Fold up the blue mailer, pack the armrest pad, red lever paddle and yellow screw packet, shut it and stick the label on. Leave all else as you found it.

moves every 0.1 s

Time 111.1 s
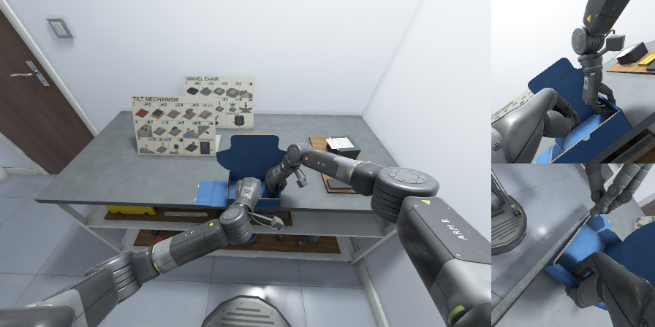C546 R530665364525596510403526497004t516538623i520557623m504557624r487556621l473559609e576583302 L504642345517586548485550415000t513443616i520452624m503452624r488449622l472447609e420626273 E504545

L487500499
L497500500
hold
hold
hold
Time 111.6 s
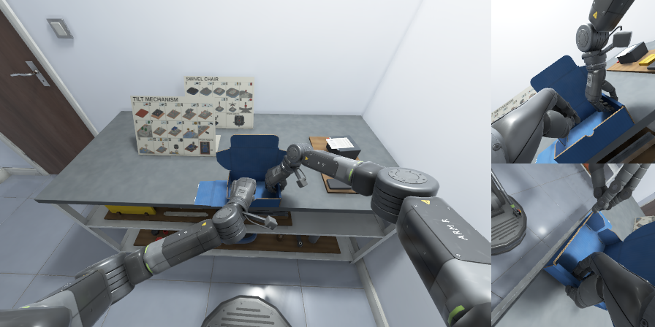C546 R529665364525596510403526497004t516538623i520557623m504557624r487556621l473559609e576583302 L501642345517586547485550415000t513443616i520452624m503452624r488449622l472447609e416626272 E504545

hold
L500499499
hold
Rt504529486
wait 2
R503507497499501500500t502515494i500492497m500497498r500498499 L494500501t502522508i501491501m500491501r500492500l501494500
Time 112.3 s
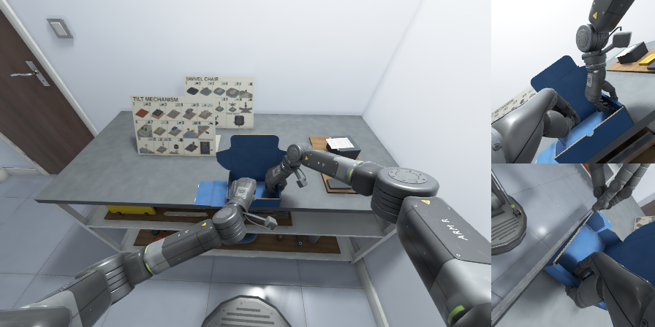C546 R530665364525596510403526497004t516538623i520557623m504557624r487556621l473559609e576583302 L501642345517586547485550415000t513443616i520452624m503452624r488449622l472447609e416626272 E504545

R503507497499501501500t499500500i500499500m500499500r500499500 L485500502499501500500t501529509i502484501m499484502r500489500l500487500
R502508498499502501500t500499500i500501500m500501500r500501500l500501500 L475501503t501532510i502478500m500480502r500486500l501486500e474490498
R502508498499503501500t500499500i500502500m500502500r500502500l500502500 L467501505499502500500t499540510i502476502m499479503r500485500l500482500
R501504499500504502500t500499499i500503500m500503500r500503500l500503500 L462501506499502501500t499540509m499480502l500486500
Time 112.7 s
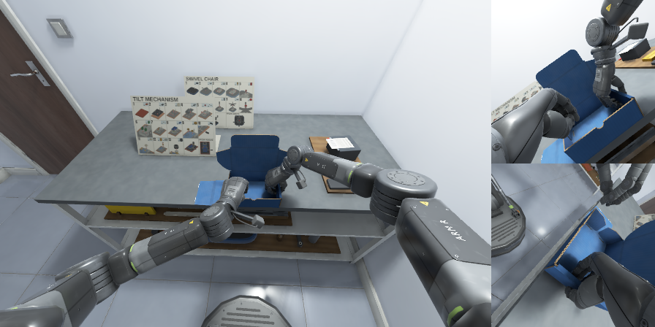C546 R529667363525597509403525499008t516535623i519559623m504558624r487556621l473559609e575584301 L492643346518587546483549414000t512446617i521446621m503439625r488434622l473432609e406622271 E504545

R500501499500504503500t500498499i500503500m500503500r500504500l500504500 L461500505498502501500i502477504m501487501r500490500
R499498499500503503500t500489501i500511501m500509501r500509500l499511500 L462501503t501512500i500491501m501493500l500496500
R500495499500502504500t500483501i501517501m500515501r500514500l501512500 L461503502499501501500i500496500e467480491
R500489499500502506500t499480502i501521502m500519501r500517501l499519500 L460507500498500503500i499499500m501498500e469479490
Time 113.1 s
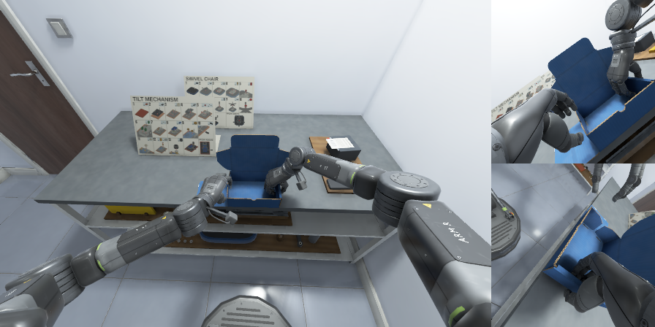C546 R529666363520598508402520504028t516526623i520569624m504568625r487566621l472570610e577585300 L475644348518588544481547414043t513482624i523423625m503424626r488424622l473422609e392615267 E504545

R501484499500501508500t499482501i501519501m500517501r500520500l500517500 L459508500498499504500t501500500e473481489
R502480500501500510500i501511500m500512500r500513500l500512500 L459509499498498505500e476482488
R502479499501500510500i501503500r500509500 L460510500497497505500e478482490
R501476499500500508500m500503500l500503499 L463510505496497504500t501499500i499501500e484483496
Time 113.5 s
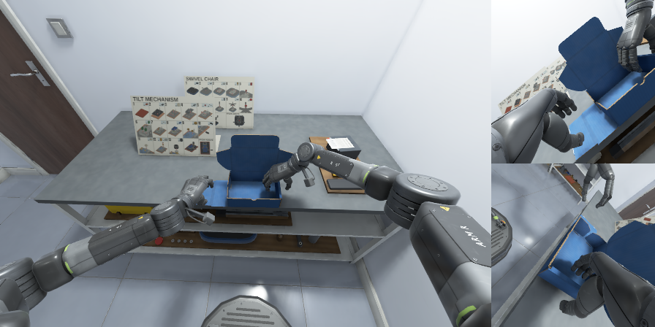C546 R529659364508599508400507505062t515509624i521587625m504585625r487585622l473587610e584584298 L457648348511591541480542412044t514483624i522423625m504424626r488424622l473422609e381607262 E504545

R498475499501500506500t500499500i500499500 L466511511494497503500
R487479501503500504500 L476508511494497502500
R475487502504501502500l500501500 L486504508496498501500t501500500
R468498502505501501500 L494502503498499501500
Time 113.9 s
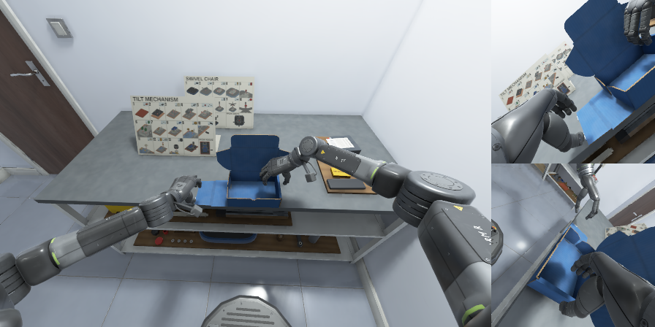C546 R523651364501599512400501505064t515508624i521586625m504586625r487586622l472589609e586581298 L446652352507594534483535408043t514482624i521424625m504424626r488424622l473422609e378602263 E504545

R468509502505501500500
R476523501
R486532500502500500500
R494534499
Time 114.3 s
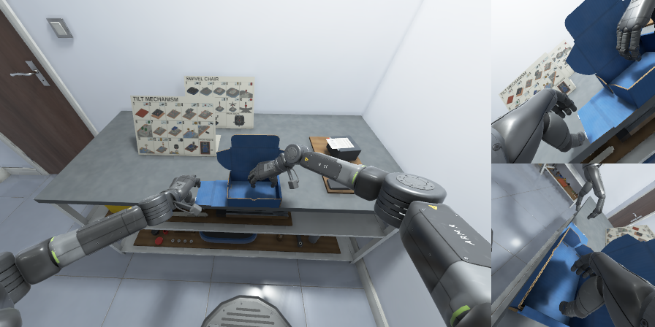C546 R513660365502599516400501506064t515508624i521586625m504586625r487586622l473589609e578586299 L446652352506594534483534408043t515482624i521424625m504424626r488424622l473422609e378601263 E504545

R498530499
R501526499
R503522499
R503516499
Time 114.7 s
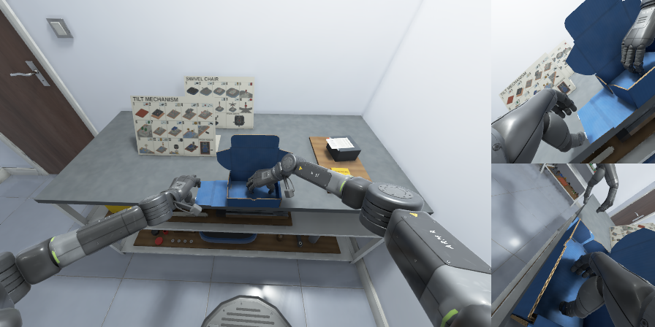C546 R512669366500599517400499506063t515507624i521584625m504586625r487586622l473589609e573593299 L446652352506594534483534408043t515482624i521424625m504424626r488424622l473422609e378602264 E504545

R505519498i499503501
R505520499
Ri500504501
Rt502501500
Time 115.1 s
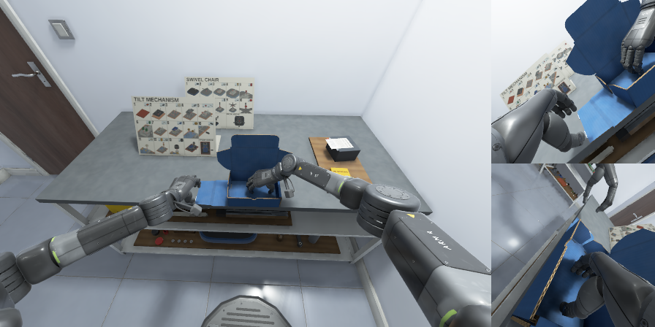C546 R512669367499598517400498506063t514507624i521583625m504586625r487586622l473589609e572593300 L446652353506594534483535408043t515482624i521424625m504424626r488424622l473422609e378602265 E504545

Ri500505501
Ri500506501
Rt502501501i500506501
R501501502500500500500t502502501i500505501m500499500r500499500l500498500
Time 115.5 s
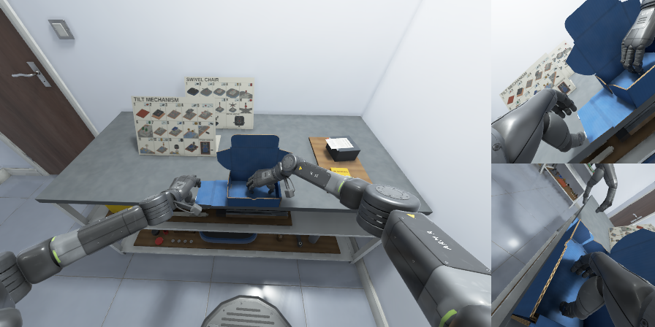C546 R512669367499599517400498506063t514507624i521584625m504586625r487586622l473589609e572593300 L446652353506594534483535408043t515482624i521424625m504424626r488424622l473422609e378602265 E504545

Rt502502501
Rl500499500
Rt500503500i500497500m500499500
Rt499504500
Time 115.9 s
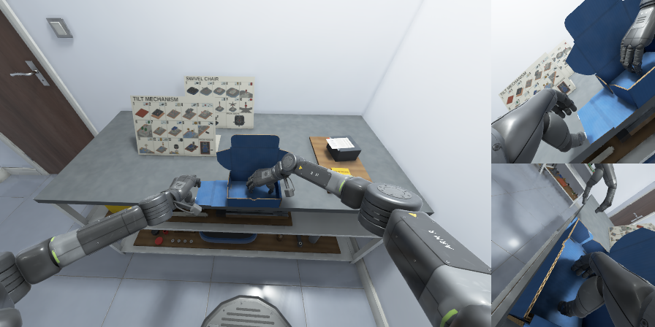C546 R512669366500599517400499506065t517507625i521588626m504585625r487586622l473587609e572593298 L446652352506594534483534408043t515482624i521424625m504424626r488424622l473422609e378602263 E504545

Rt498503500i500502500 L501500500
Rt499514499i500496500m500496499 L501501507496499501500
Rt500524498i500491500m500493499 L502502516491497501500
Rt500526496i500488499 L503503529484495502500
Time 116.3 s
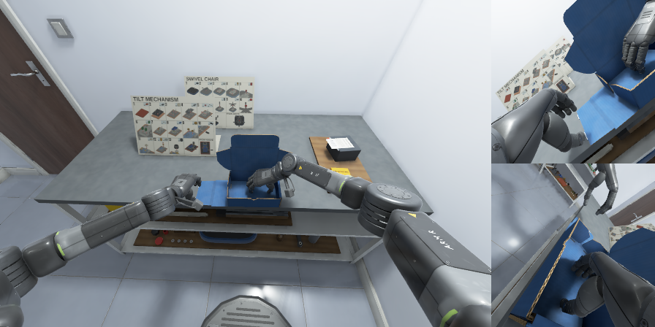C546 R512669367499598517400498506053t515516624i521586626m504582625r487586622l473587609e572593299 L446653355505596528484528405043t515482624i521424625m504424626r488424622l473422609e380601268 E504545

Rt501514498i500489499m500498500 L503505540478494503500
Rt499488502i501496500m500500501r500495500l500497500 L503505545475493503500
Rt499478503i501504500m500506501r500500499l499500500 L504506545475493503500
Ri501505500r500501500l500501500 L504510539479494502500
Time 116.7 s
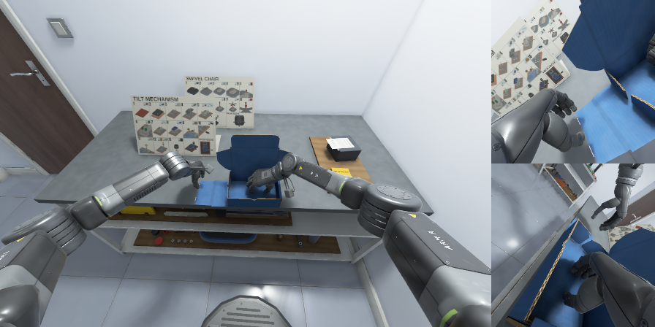C546 R511669366498599517400497506042t515523624i521581625m504580625r487583622l473586609e573593298 L447656372500600494493494400043t515482624i521424625m504424626r488424622l473422609e396599289 E504545

Rt500482500i500505500 L503516531485496501500
R503503498t500484500i500502500 L501522520492497501500
R503503498t501485500 L500524511
R503504498 L499520501
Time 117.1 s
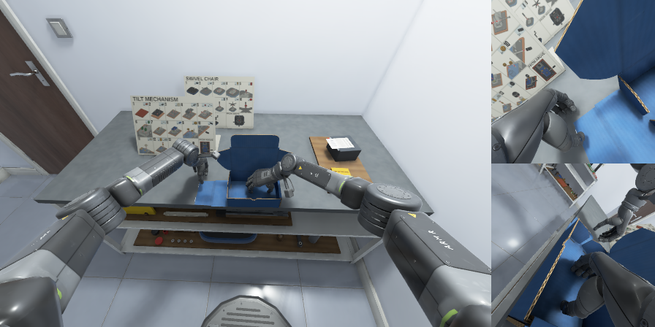C546 R511669366499598517400498506062t514508624i521585625m504584625r487586622l473588609e572593298 L447664381500598479497479402043t515482624i521424625m504424626r488424622l473422609e411598298 E504545

Rt502493500i500499500 L499514493
L500508486
Rt503496500 L500503481
Ri499500500 L499500480e483501490
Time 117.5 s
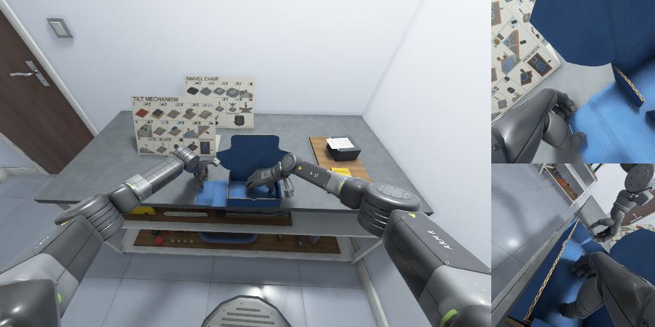C546 R511669366499598517400498506065t514505624i521585625m504584625r487586622l473588609e572593298 L447669377500598480498480402043t515482624i521424625m504423626r488424622l473422609e408601295 E504545

R504505499t503498500 L500499479
R504506499t503501500 L500494483m500502499
R504508498t502502500 L500487489
R505509498t502504500 L501483496i500502500m500503499
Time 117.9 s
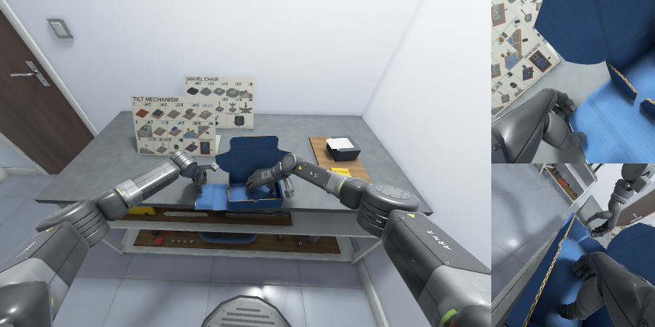C546 R512669367499598517400498506067t515503624i521585625m504585625r487586622l473588609e572593298 L447666370500598480498480402044t515482624i521423625m504422626r488424622l473422609e402601292 E504545

R505511498t502505500 L501484499
Rt502506500i500499501 L501489501
Rt502506501 Lm500499500
Rt502507501
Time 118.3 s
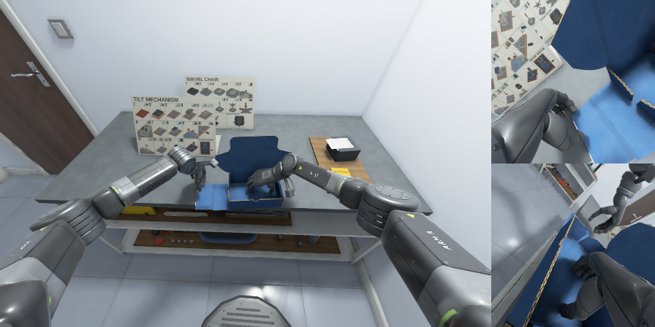C546 R512669367499598518400498506066t515504624i520587625m504585625r487586622l473588609e571593299 L447662370500598480498480402042t515482624i521425625m504425625r488424622l473422609e401599293 E504545

Rt502508501i501497501
hold
Rt502509500
Rt502510500i501496500 L501499501
L500498500
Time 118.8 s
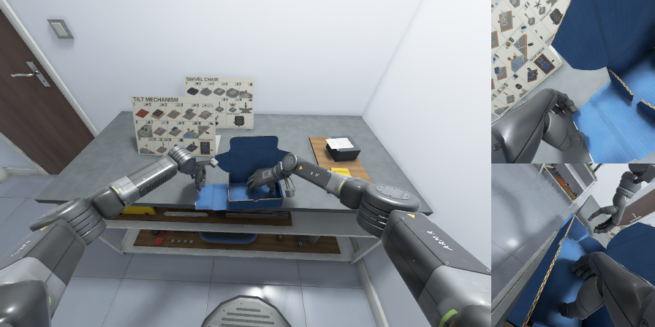C546 R512669368499598518400498506066t515505624i521587626m504585625r487586622l473588609e572593299 L447662371500598480498480402043t515482624i521425625m504424625r488424622l473422609e401599293 E504545

Rt501511501i501495500
Ri500494500
Rt501512501
Rt501513500i500493500
L501500501
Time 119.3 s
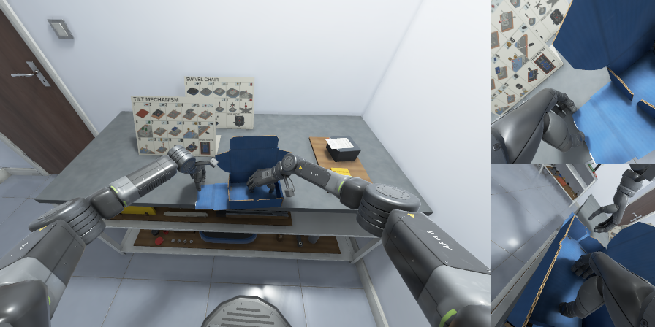C546 R512669368500598517400498506066t515505625i521587626m504585625r487586622l473588609e572593299 L447661370500598480498480402043t515482624i521425625m504424625r488424622l473422609e400599293 E504545

Rt501514500 Le505510496
Rt501515499i501492499 Le510520492
L501501500e513523490
Rt501516499i501491499 Le515522491
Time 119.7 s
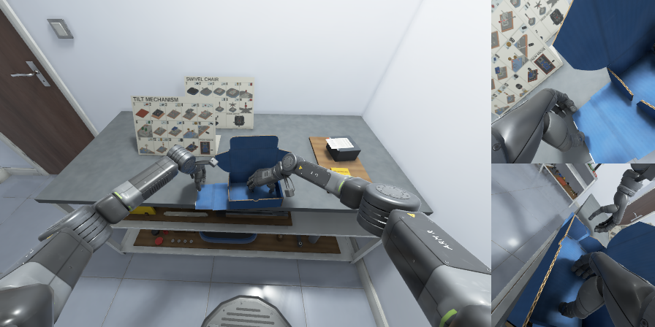C546 R512669368500598517400499506064t515506624i521586625m504585625r487586622l473588609e572593299 L447661370500598480498480402043t515482624i521425625m504424625r488424622l473422609e404605290 E504545

Rt501516499 Le517521491
Le518520491
Rt501516500i500493501 Le520519491
Rt502515500 Le522518492
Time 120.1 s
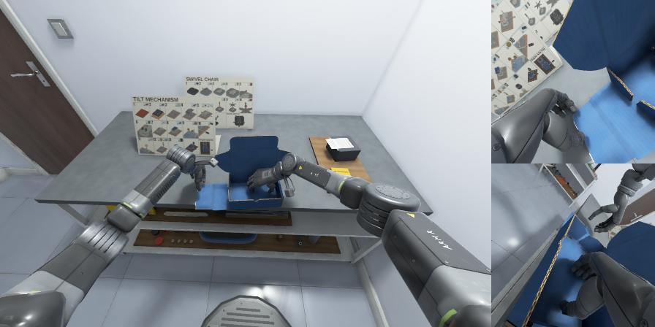C546 R512669368500598518400499506059t514510624i521584624m504585625r487586622l473588609e572593299 L447661370500598479498479402043t515482624i521425625m504424625r488424622l473422609e411614286 E504545

Rt502513500 Le524517493
Rt502511500 Le525516493
Rt503508500
Rt503505500i500496501 Le507504498
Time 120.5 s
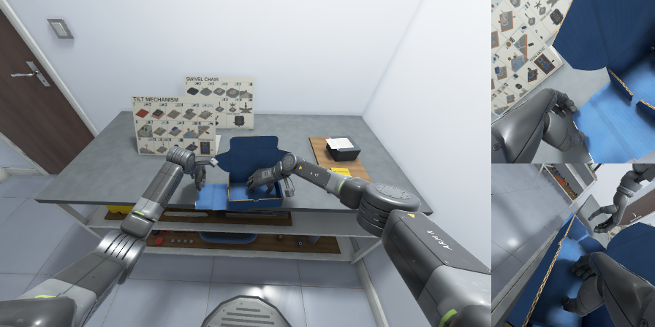C546 R512669368499598518400498506052t514517624i521583625m504585625r487586622l473588609e571593299 L447661370500598479498479402043t515482624i521425625m504424625r488424622l473422609e420620284 E504545

Rt503502500 L500500501
Rt503499501
Rt502497501i500498500
Rt502495501i500499500
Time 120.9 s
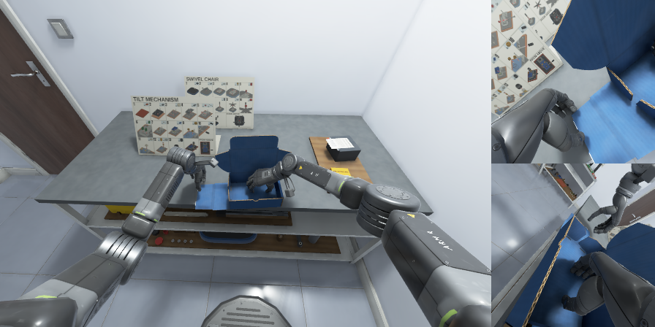C546 R512669367498598518400497506050t515518624i521581626m504585625r487586622l473588609e572593299 L447661370500598480498480402043t515482624i521425625m504424625r488424622l473422609e421620283 E504545

Rt502493501i500500499
Rt503492501i500501500
Rt503490501
Rt503489500i500502500 L501499495503501500500
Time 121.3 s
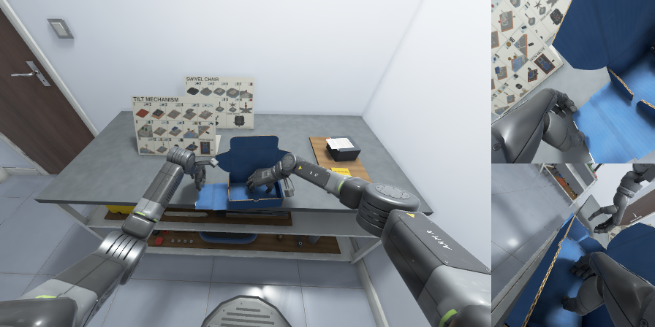C546 R512669367499598518400498506050t515517624i521581625m504585625r487586622l473588609e572593299 L447661370500598480498480402043t515482624i521425625m504424625r488424622l473422609e421620284 E504545

Rt503487500i501503500 L501499487508502500500
Rt503486500i500504500 L500499476516503499500
Rt503485500i500505500 L501498466522504498500
Rt503483500i500506500 L501498460525505497500
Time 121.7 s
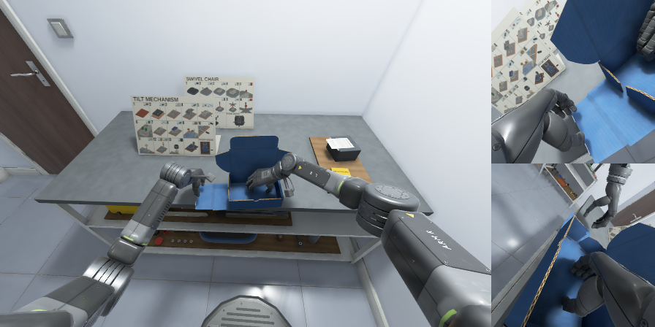C546 R511669367499598518400498506051t515516624i521580625m504585625r487586622l473588609e571593299 L447661362500600500494501400043t515482624i521425625m504424625r488424622l473422609e414627267 E504545

Rt503482500i500507500 L502498459526505497500
Rt503483500i501508500 L502500460527505498500
Rt503485500 L503503461527505497500i500499500
Rt503487500 L503510464527505496500
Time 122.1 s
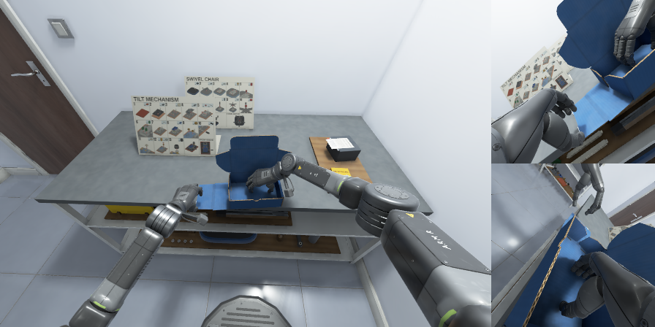C546 R512669368499598518400498506063t515507624i521585625m504585625r487586622l473588609e572593299 L448661346506592538487539409043t515482624i521425625m504424625r488424622l473422609e408632236 E504545

Ri501504501 L502517468527504496500
Rt503492500 L501524470526503496500
L502527474525503496500
Rt502499500 L502532482522502496500
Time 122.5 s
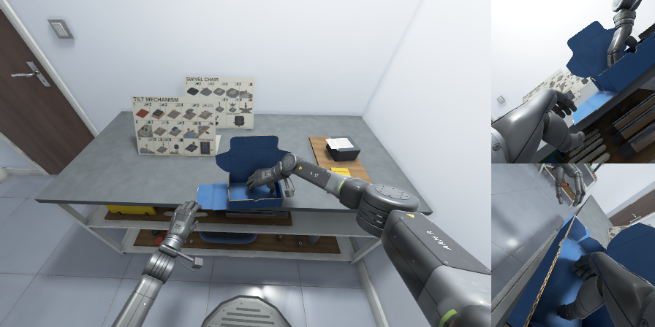C546 R512669368499598518400498506070t516501624i521587626m504585625r487586622l473588609e571593299 L448668335514570570486571431043t515482624i521424625m504424625r488424622l473422609e422633212 E504545

Rt502500500i501501500 L502535491519501496500
Rt502502500 L502536499516500497500
Rt501503500i501500500 L502536503515500497500
Rt501505501i501499500 L502530504512500497500
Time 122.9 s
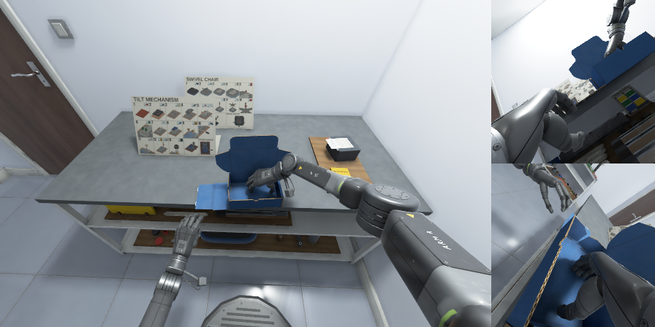C546 R512669368499598518400498506070t516501624i521588625m504585625r487586622l473588609e571593299 L449682333517549585490587452043t515482624i521424625m504424625r488424622l473422609e436637219 E504545

Rt501506501 L502521504508500498500
Rt501507501i501498500 L501511502
Rt501509500i501497500 L500504502501500500500
Rt501510500 L500501501
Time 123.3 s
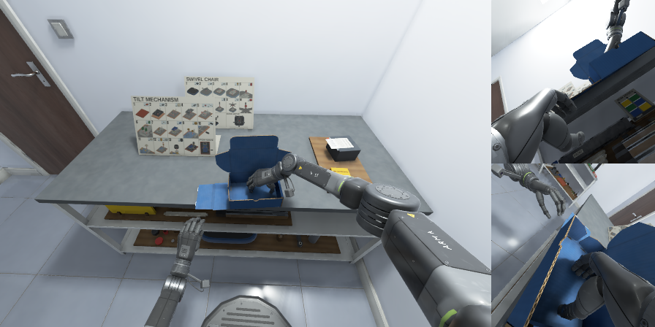C546 R512669368499598518400498506070t516502624i521588625m504585625r487586622l473588609e571593299 L449688334518542589492591459043t515482624i521424625m504424625r488424622l473422609e438638226 E504545

Rt501511500i501496500
Rt501512501i501494501
Rt500514501 L500500505
Ri501492501 L500500510
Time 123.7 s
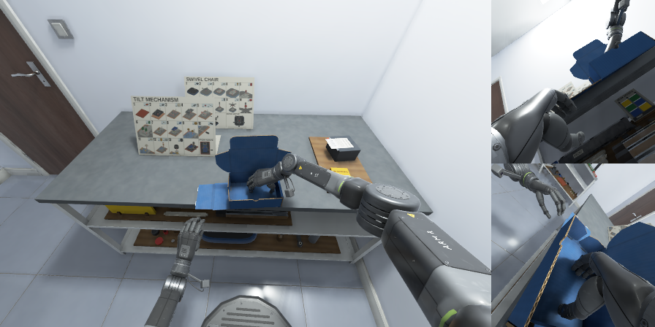C546 R512669368499598518400498506069t516503624i521589625m504585625r487586622l473588609e571593299 L449688334518542589491591459043t515482624i521424625m504424625r488424622l473422609e438639227 E504545

Rt500516500 L500499518
Rt500516500i501491500 L500499523
Rt501517500i501490500 L500493522498500500500
Rt501516499i501489500 L500486516496500501500
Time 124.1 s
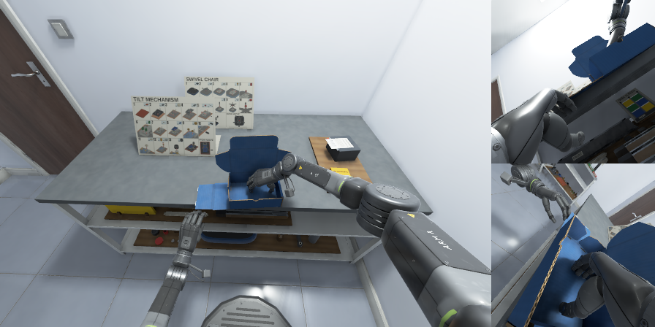C546 R512669368499598518400498507065t514507624i521588625m504585625r487586622l473588609e571593299 L449686342518543589492590458043t515482624i521424625m504424625r488424622l473422609e438639233 E504545

Rt502515499 L499478509495502502500
Rt502514499i500490500 L499472505494505502500
Rt503510500 L499469503494509502500m500500501
Rt503507500 L500467503494514502500
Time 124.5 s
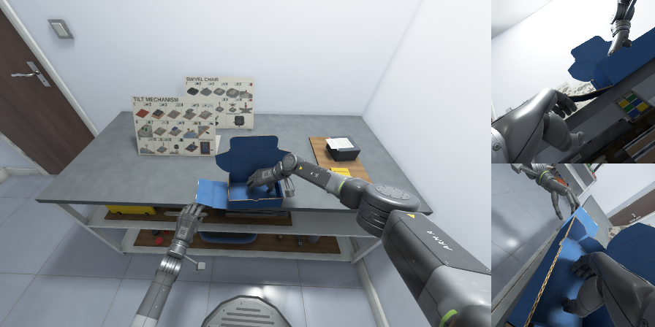C546 R512669368499598518400498506054t514516624i521584625m504585625r487586622l473588609e571593299 L449675344523550583486587452043t515482624i521424625m504425625r488424622l473422609e429638226 E504545

Rt503504501 L502468504492518503500
Rt503501501 L505471505491521504500
Rt503499501i500495500 L508474506491523505500m500499500
Rt503497501i500496500 L509476507490524506500
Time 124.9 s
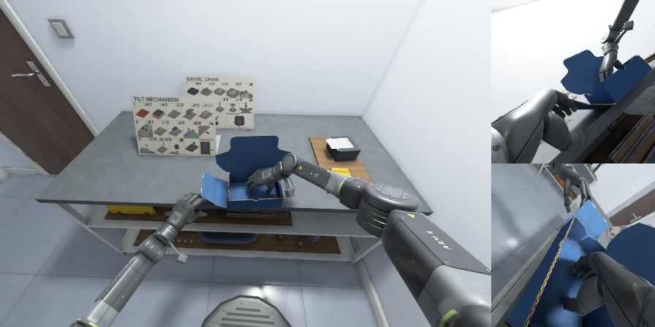C546 R512669368499598518400498506051t514517624i521581625m504585625r487586622l473588609e572593299 L452663345542561567466579449042t515482624i521425625m504425626r488424622l473422609e401629233 E504545

Rt504496501i500497500 L509478508490524508500
Rt504495501i500498500 L509479509491524509500
Rt504493500i500499500 L511481510492524509500
Rt504492500i500501500 L512482512492523510500
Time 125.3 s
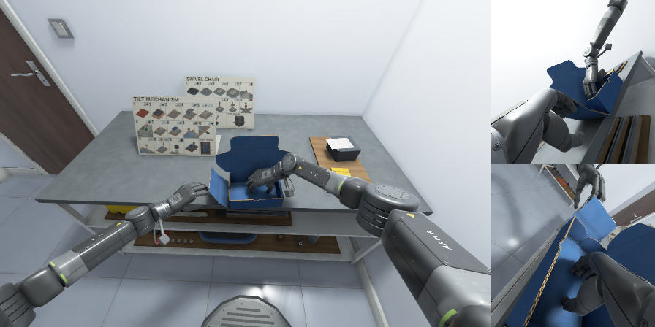C546 R512669368499598518400498506052t514516624i521580625m504585625r487586622l473588609e572593299 L456655347553574542440567456042t515482624i521425625m504424626r488424622l473422609e381608256 E504545

Rt504491500 L513481514493523511500
Rt504490501i500502501 L514482515495522511500
Rt504489501i500503501 L516482519498520511500i500498501
Rt504488501i500504501 L518483521500518510500i500499500
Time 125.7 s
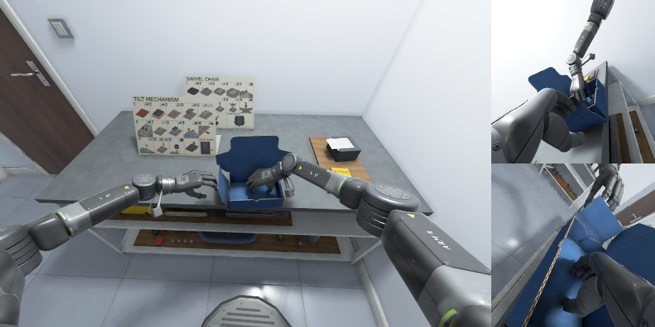C546 R512669367499598518400498506052t515515624i521580626m504585625r487586622l473588609e572593299 L461648352550585520419553474043t515482624i521424625m504425626r488424622l473422609e381594277 E504545

Rt504486500i500506500 L520484520502515509500
Rt504485500i500507500 L523487517502512509500i500501500
Rt505484500i500508500 L527492512501508509500m500499499
Rt505483500 L529498507500503510500
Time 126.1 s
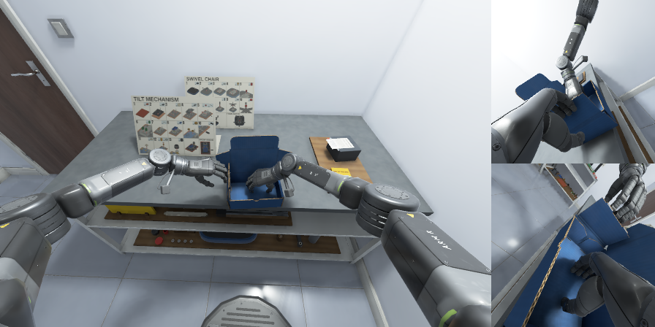C546 R512669367499598518400498506055t515514624i521583626m504585625r487586622l473588609e572593299 L470643359541590513410542491043t515482624i521424626m504425625r488424622l473422609e390589291 E504545

Rt504482500i500506500 L530505503499501512500
L529510502498500514500
Rt504481499 L526516501498500518500i500499500e524487522
Rt505481499i500501499 L523521501498500521500m500500501e529484524
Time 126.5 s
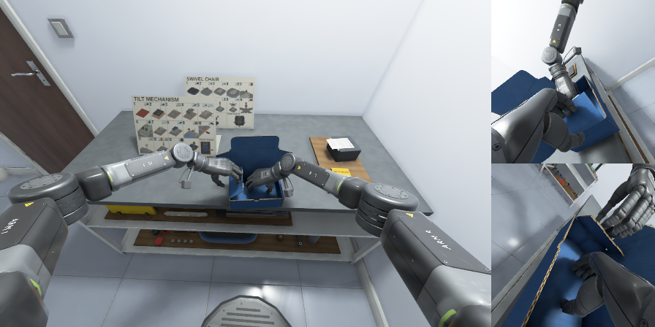C546 R512669367500598518400499506064t515508625i521589625m504585625r487586622l473588609e572593299 L481648360521597510403522491042t515482624i521426625m504424625r488424622l473422609e399584300 E504545

Ri500499500 L517522501498500524500e533481525
Rt505493499i501497500 L510520501498500525500i500498500e534478523
Rt504500500i501495500 L504515501499499521500
Rt503505501i501493501 L500510501499499516500i500498500
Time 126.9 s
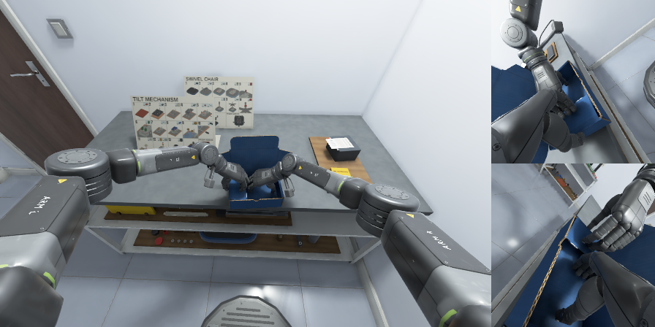C546 R512669367499598518400498506079t516494623i521591625m504585625r487586622l473588609e571593299 L483656360488599508401489491043t515483624i521425625m504424626r488424622l473422609e412575309 E504545

Rt503508501i500492501 L499505500499500509500t500499500
Rt502511501i500491501 Li500499500
Rt502513501i500489501
Rt502515501i500487501 Lm500501500
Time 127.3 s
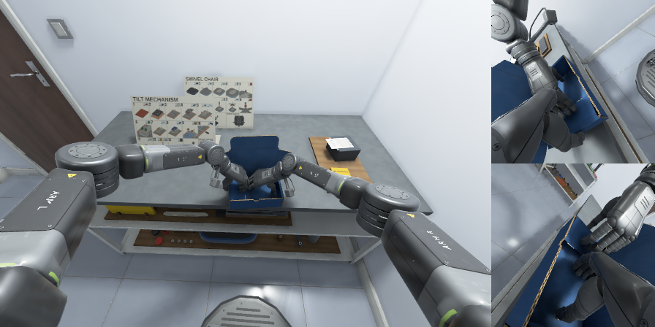C546 R512669367499598518400498506077t516496624i521592625m504585625r487586622l473588609e571593299 L483657360480598507402481491043t515482624i521423625m504424625r488424622l473422609e415574311 E504545

Rt502517500i501486500 L500501500500500500500t500498500i500501500m500502500r500502500
Rt502518500i501486500 L498504500500500501500t500495500i500504500m500505500r500505500l500504500
Rt501518500i501486500 L496509501500500502500i500505500r500505500
Rt501517500 L495513502499500503500t500496500m500505500r500505500
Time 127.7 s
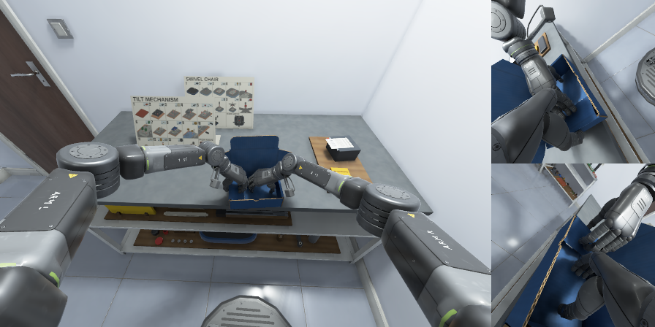C546 R512669368499598518400498506066t516504624i521586625m504585625r487586622l473588609e571593299 L482658360479598507402480491038t515479624i521426625m504425626r488428622l473425609e416575311 E504545

Ri500489500 L494515503499500504500t500496500i500504500m500506500r500505500l500504500
Rt502514500i500490500 L494516502499500505500t500496500i500504500m500499500r500505500l500504500
Rt502513500 L494515502500500504500t500496500i500499500m500498500r500505500l500504500
L495510502500500503500t500496500r500501500l500505500
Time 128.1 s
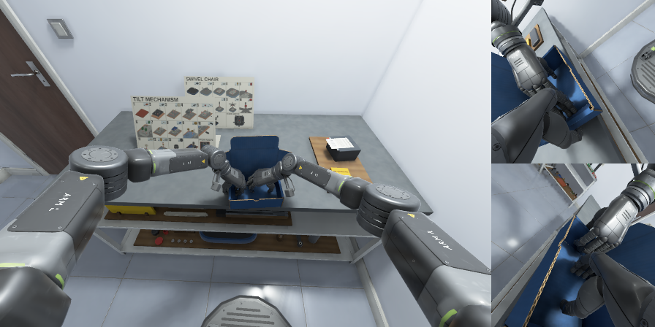C546 R512669367499598518400498506057t515511624i521582625m504585625r487586622l473588609e571593299 L480664361474596506404474491031t515474624i521430625m504427626r488433622l472429609e419577312 E504545

Ri500493500 L495507501t500496500l500505500
Rt502506500i500495500 L494505501t500496500r500501500l500505500
Rt502503500i500496500 Lt500496500r500501500l500506500
Rt502500501i500497500 L494503501499499500500t500496500i500499500r500501500l500506500
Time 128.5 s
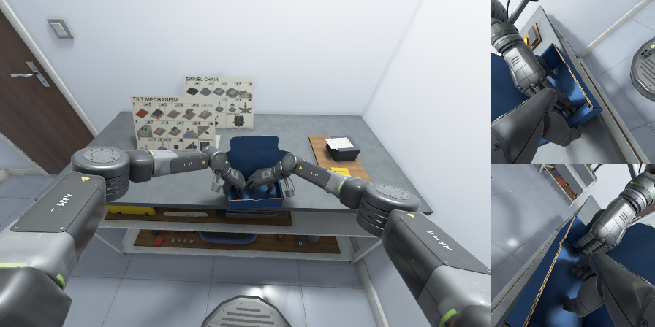C546 R512669368499598518400498506050t515517624i521580625m504585625r487586622l473588609e571593299 L480665361473596507404474492028t515470624i521427625m504426625r487430622l472436610e419578312 E504545

Rt501498501i500498500 Lt500496500l500506500
Rt501496501i501499500 L495503501500499500500t500496500r500501500l500506500
Rt502495501i501500500 Lt500496500l500501499
Rt502493501i501501500 Lt500494498i500504500m500503499l501490499
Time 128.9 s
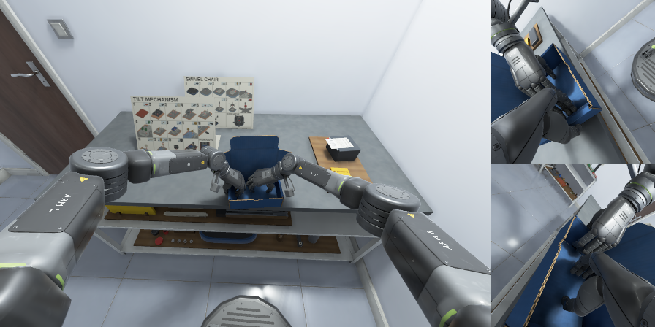C546 R512669368499598518400498506051t515517624i521580625m504585625r487586622l473588609e571593299 L479665361474596507404475491026t515467625i521426625m504426626r487430622l472439610e418578311 E504545

Rt501492501i501502500 Lr500502499
Rt501490501i501503500 Lt500494497i500505499m500504499l500493500
Rt501489501i501504501 Lt500495498
Rt501488501i501505501 Lr500501500
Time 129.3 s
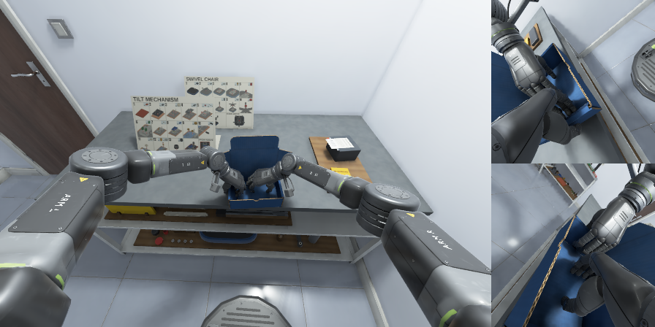C546 R511669368499598518400498506051t515516624i521580625m504585625r487586622l473588609e571593299 L479665361474596507404475491024t515465624i521427625m504426625r487429621l472430609e418578311 E504545

Rt501487501i500506501 Lt500493499i500505500m500504500l500501500
Rt501486500i500508500 Lt501492498m500505499
Rt501485500i500508500 Lt501491497i500506499
Rt502485500 Lt501490497i500507499r500502500
